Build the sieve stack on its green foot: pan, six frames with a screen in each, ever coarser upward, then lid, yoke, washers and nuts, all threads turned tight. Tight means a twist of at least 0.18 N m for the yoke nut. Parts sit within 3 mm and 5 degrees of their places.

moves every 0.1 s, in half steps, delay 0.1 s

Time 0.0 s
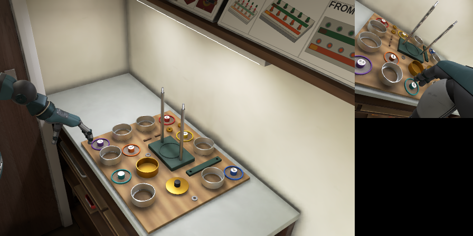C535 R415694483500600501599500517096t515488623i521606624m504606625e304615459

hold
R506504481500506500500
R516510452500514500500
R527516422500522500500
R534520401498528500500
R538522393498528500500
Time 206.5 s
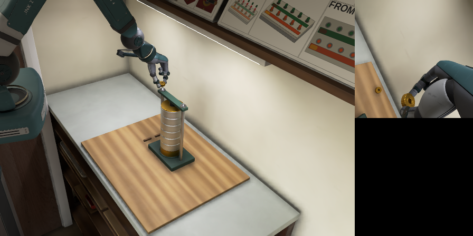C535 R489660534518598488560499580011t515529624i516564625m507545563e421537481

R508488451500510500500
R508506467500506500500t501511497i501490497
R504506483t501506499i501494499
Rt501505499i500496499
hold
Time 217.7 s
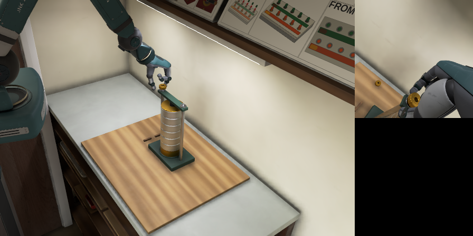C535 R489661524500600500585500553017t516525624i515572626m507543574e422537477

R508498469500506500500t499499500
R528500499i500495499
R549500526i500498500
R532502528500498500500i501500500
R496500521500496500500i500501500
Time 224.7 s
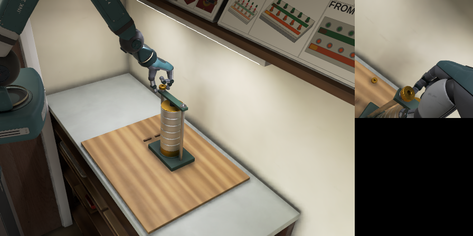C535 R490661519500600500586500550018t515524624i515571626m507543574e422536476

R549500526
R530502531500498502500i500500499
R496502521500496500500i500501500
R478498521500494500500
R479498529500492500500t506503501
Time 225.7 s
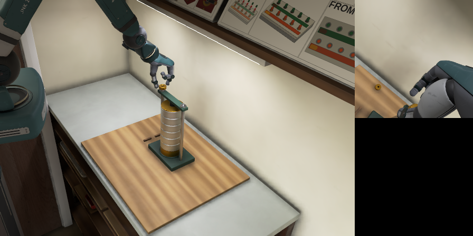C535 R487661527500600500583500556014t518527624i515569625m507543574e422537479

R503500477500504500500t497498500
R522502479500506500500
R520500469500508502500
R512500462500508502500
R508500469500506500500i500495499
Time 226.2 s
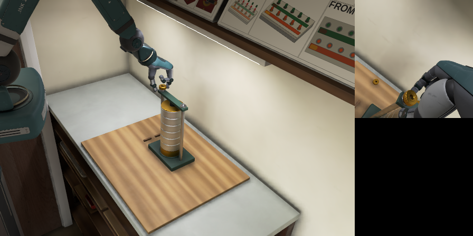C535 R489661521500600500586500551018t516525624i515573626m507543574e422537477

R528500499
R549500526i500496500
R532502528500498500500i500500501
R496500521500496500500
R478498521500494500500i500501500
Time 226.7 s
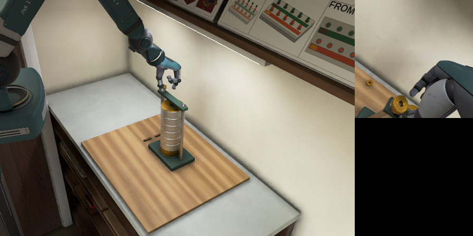C535 R495661524500600500586501551019t511522624i515569626m507543574e425539478

R479500529500494500500t505503500
R490500533500494500500t507505500
R493500529500494500500t508508500
R472498503t505511499
R453500475t502509499
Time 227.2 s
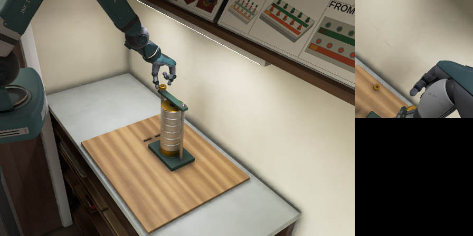C535 R490661529499600499583501556017t517524625i515569625m507543574e423538480

R470498469502502500500t499502499
R503500477500504500500t498498500
R522502479500506500500t497497500
R521500471500508500500
R512500464500508500500i499497499
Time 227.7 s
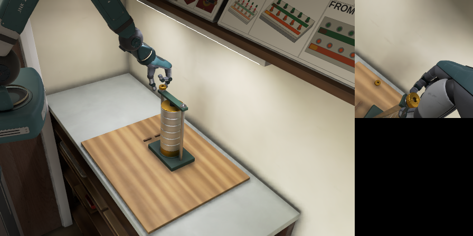C535 R489661523500600500585500553018t515525624i515573626m507543574e422537477

R504500469500506500500i500495499
R504500503500500500500t500499500i500494499
R508500535500494500500
R508500533
Ri501498500
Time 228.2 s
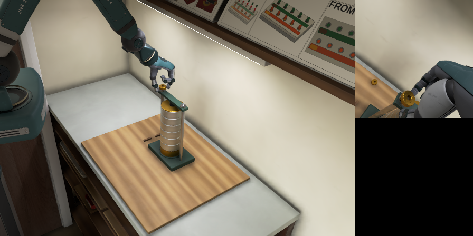C535 R491661525500600500585500553016t515524624i515568625m507543574e423538478

Ri500501500
hold
R500498500
R500484500
R500472500
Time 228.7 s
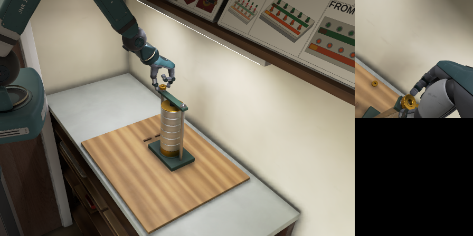C535 R491660525500600500585500553017t515524624i515569625m507543574e422537478

R498478498
R500492500
hold
hold
R488514520498490500500t500496500i500505500
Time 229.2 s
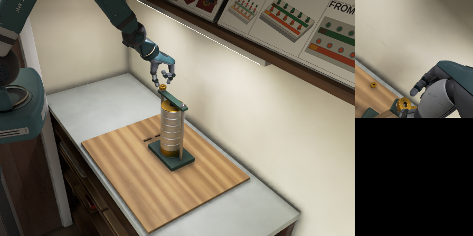C535 R491657525500600500585500553017t515524624i515569625m507543574e421536477

R479528543496482498500
R485546558493476495500
R496562565493474493500
R509576561491474491500
R521582558491474489500
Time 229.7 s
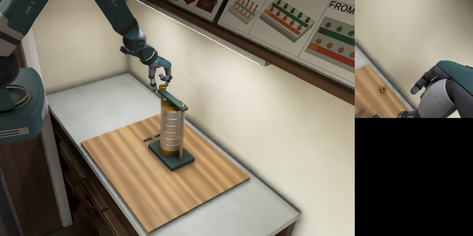C535 R489670538505600494572501569023t515520624i515574625m507543574e429545488

R531588555491474489500
R534590552490476487500
R536590548490476487500
R536588546490478487500
R537590544492478487500
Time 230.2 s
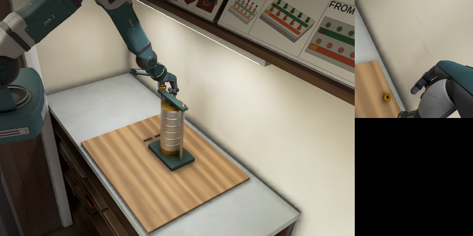C535 R499694551517598486555502584023t515520624i515574625m507543574e441567502

R539592540492480487500
R538592530494484487500
R535588520499488488500
R525572509501494490500
R514552502
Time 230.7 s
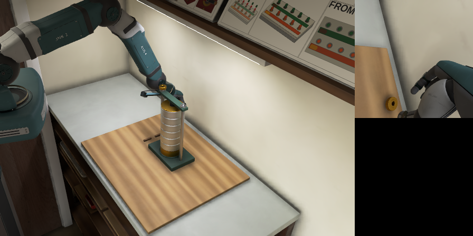C535 R508717558529595485544501590023t515520624i515574625m507543574e448592508

R506528499
R502510500
hold
hold
R500504500
R500512500
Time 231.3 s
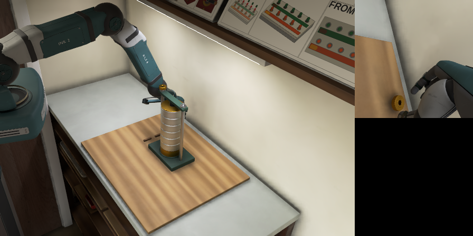C535 R509721558530594485544500590023t515520624i515574625m507543574e448596508

R500522500
R500526500500498498500
R502522500
R500518500500500500500
R500508500
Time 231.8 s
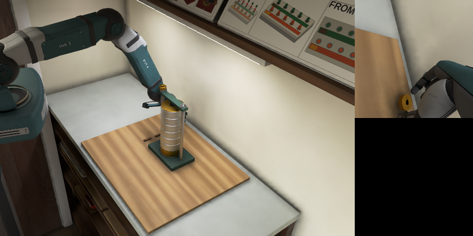C535 R509727558531594485543500590023t515520624i515574625m507543574e449601509

hold
hold
hold
Rt500506500i500495500
Rt500511500i500489500
Rt500502500i500496500
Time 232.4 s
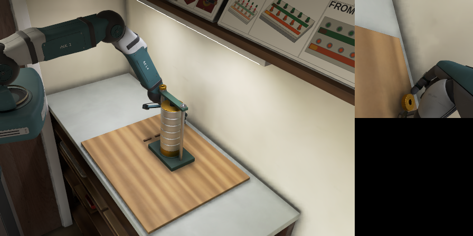C535 R509727558530594485543500590019t515523624i515571625m507543574e449601509

Rt501505499i501496499m499500499
Rt501510498i502491498m500500497
Rt501513497i501490497
R500496500m500500497
R498474502i501490497m500500497
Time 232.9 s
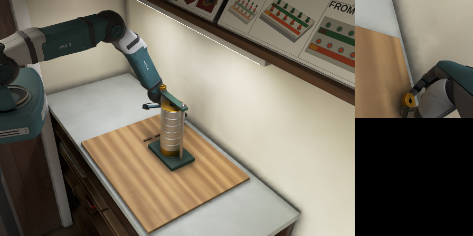C535 R509727558530594485543500590010t515529624i515566625m507544571e449601509

R497448504m500500497
R496420500498498502500m500500497
R497402494496498502500t500505499i501494499m500500497
R500396482497502504500m500500497
R504396467497504504500t500507499i501492499m500500497
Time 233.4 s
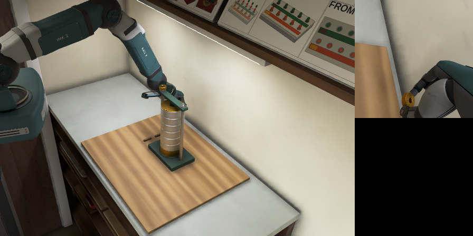C535 R508709558530594484542502591011t515529624i515566625m507544567e446582506

R508400453498506502500t500509498i501491498m500500497
R509406441498510502500t501511497i502489497m500501498
R510412430498512502500t501513496i502488496
R509414424500512500500t501514496i502487496m500501499
R509418420500512500500
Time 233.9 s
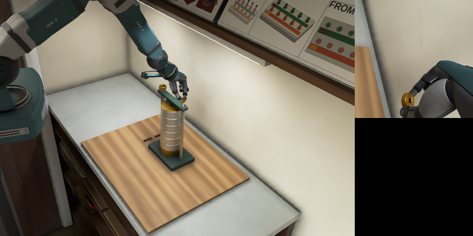C535 R510684544527594481549503587010t515529624i516565625m507545563e441560494

R508420418500514500500
R506426415500514500500
R503430409500516500500
R500436403500516498500
R498442402500518498500
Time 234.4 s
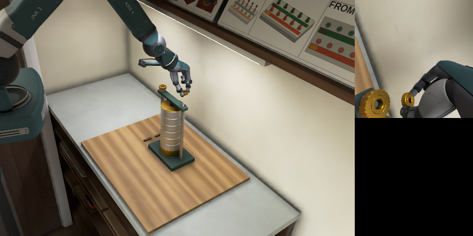C535 R510663522526594479560502580010t515530624i516565625m507545563e432543479

R497454404500518498500
R495470410500516498500
R496492430500514500500
R498508450500510500500
R501510474t501511497i501489497
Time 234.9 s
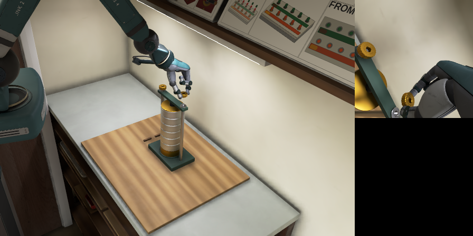C535 R509656501524594477571500571010t515530624i516565625m507545563e426537470

R501504488t501506499i500494499
Rt501505499i500496499
R500500498i501495499m500500501
hold
R502504498
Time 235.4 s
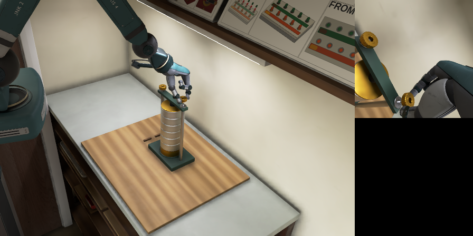C535 R509657499524594476571500570011t515529624i515566625m507545563e427537470

R503506496500502500500
R502508496
R500510498
R500510500
R500508500
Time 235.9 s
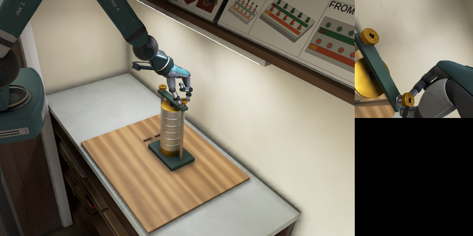C535 R509659498523594476572500570011t516529624i515566625m507545563e428538470

Rt500506499i501493499
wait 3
Rt500504499i500495499
Rt500501500i500498500
Rt500499500i500501500
Rt500497500i500503500
Rt500497500i500503500
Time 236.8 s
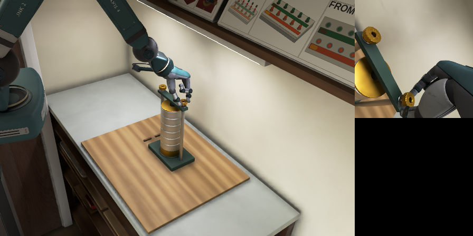C535 R509660498524594476572500570013t515528624i515568626m507545563e429538470

hold
Rt500498500m500499503
Rt500498500m500499507
R502500500502504502500i500499500m500498507
R504500500516524512500m500500503
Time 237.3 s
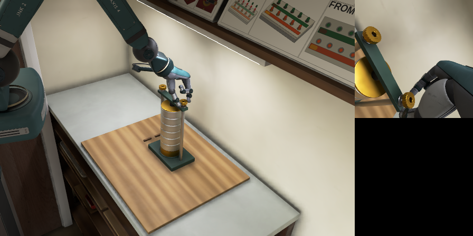C535 R509660498523594476573500569016t515525624i515570626m507543569e429538470

R508500499531548524500m500500502
R508500497537560526500m500500502
R502500496537556520500m500499503
R481500506523532509500m500500502
R464498516508506503500m499500502
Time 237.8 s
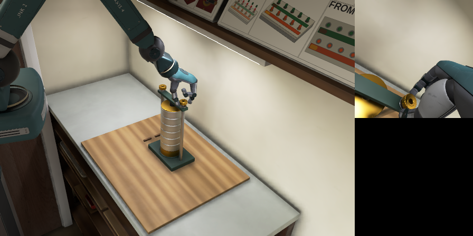C535 R508660499500600499595500533016t515525624i515570626m507543572e429539469

R479498507500498500500
R505500489500502500500i500497499m500501501
R515502474500506500500m500501501
R512500466500508500500i500496499
R504500463500508500500
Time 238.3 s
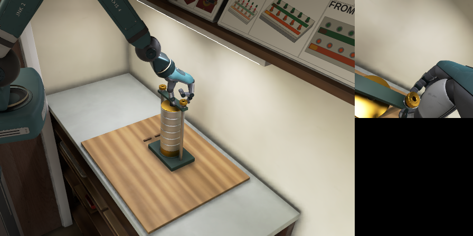C535 R507660497500600500595500530019t515525624i515573626m506544574e429538468

R502500468i500493498
R527500489498502500500
R554500512i500496499
R537500522500498500500i500501501
R503500522500496500500i500502501
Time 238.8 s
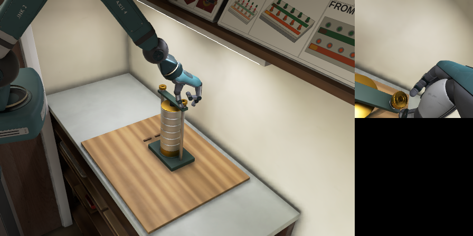C535 R514660496500600500596500528016t514524624i515567624m506544574e432540468

R483498524500494500500
R486500532500494500500t505503500
R496500535500494500500t508504500
R500500530500494498500t509507500
R475500509t507510499
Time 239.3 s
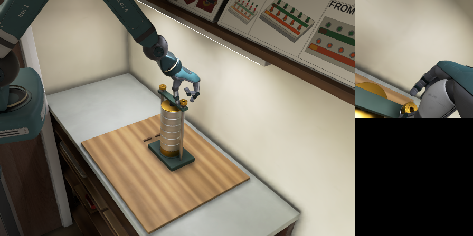C535 R511660503500600500594500534021t517520625i515569625m506544574e431540471

R448500488t503509499
R463498478500502500500t499502499
R497500476500506500500t497498500
R517502474500508502500t496497500
R516502466500508502500
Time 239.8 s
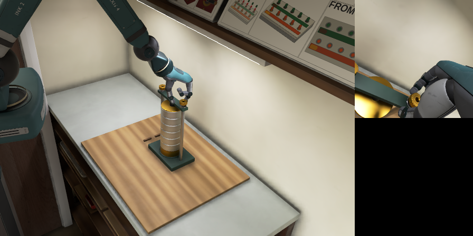C535 R507660499500600500595500531017t516525624i516572626m506544574e429538469

R503500461500506500500i499496499
R500498468500506500500
R527500491i500494499
R554502514
R537502520500496500500i500500501
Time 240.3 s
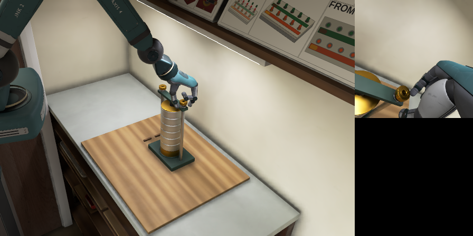C535 R513660495499600500596501527016t515524624i515568625m506544574e432540468

R502500520500494500500
R483498526500494498500
R486498532500494500500t505502501
R498500534500494500500t508504500
R500500530500494500500t508507500
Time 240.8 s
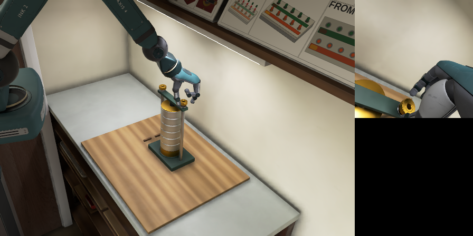C535 R511660501499600499594501533025t513517625i515569626m506544574e432540470

R473500509t506511499
R448500488t503510499
R465498478502502500500t499502500
R497500476500506500500t497498500
R517502474500506500500
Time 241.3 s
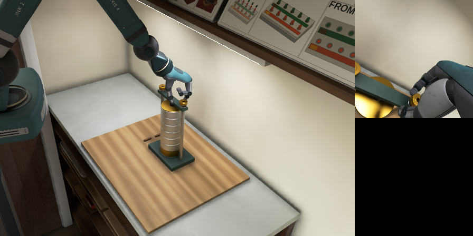C535 R505660500500600500594500533016t517526624i516572626m506544574e428538469

R514502466500508500500i499497499
R503500461500508500500
R500498466500506500500i500495498
R527500491i500495499
R554500514i500497499
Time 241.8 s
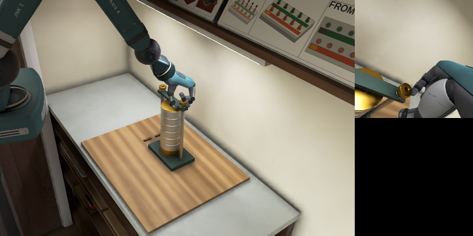C535 R509660494500600500596500528016t515525624i515569625m506544574e430539467

R537502522500498502500i500500501
R502500520500496500500
R483498524500494498500i500501501
R486500532500494500500t505502500
R496500537500494500500t507504500
